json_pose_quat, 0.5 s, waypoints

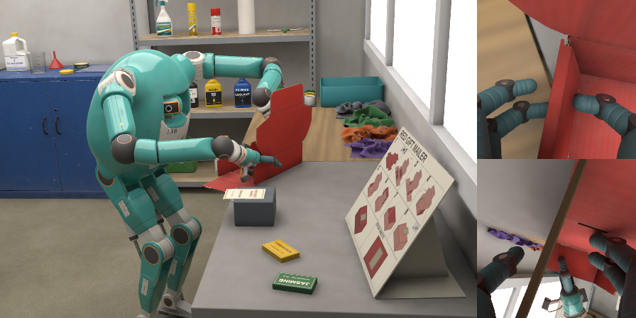R 574 -104 840, 23 83 -51, -94 5 -34, 74, tips 0 -46 145, 12 45 147, -12 45 147. L 579 104 836, 52 1 -85, -2 -100 -2, 28, tips 0 25 128, 12 -28 137, -12 -12 129. Base. Camera 1409 -1762 1463, -47 83 -30, 88 48 -4
{"right": {"position": [0.574, -0.104, 0.840], "rotation": [0.446, -0.656, 0.569, 0.215], "gripper": 0.074, "thumb": [0.000, -0.046, 0.145], "index": [0.012, 0.045, 0.147], "middle": [-0.012, 0.045, 0.147]}, "left": {"position": [0.579, 0.104, 0.836], "rotation": [0.008, -0.963, 0.013, -0.271], "gripper": 0.028, "thumb": [0.000, 0.025, 0.128], "index": [0.012, -0.028, 0.137], "middle": [-0.012, -0.012, 0.129]}, "base": [0.000, 0.000, 0.000]}

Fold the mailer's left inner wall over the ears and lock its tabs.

{"right": {"position": [0.574, -0.103, 0.840], "rotation": [0.447, -0.656, 0.569, 0.215]}, "left": {"position": [0.579, 0.105, 0.819], "rotation": [0.008, -0.963, 0.014, -0.267], "gripper": 0.004, "thumb": [0.000, 0.003, 0.119], "index": [0.012, -0.015, 0.125], "middle": [-0.012, 0.007, 0.121]}}
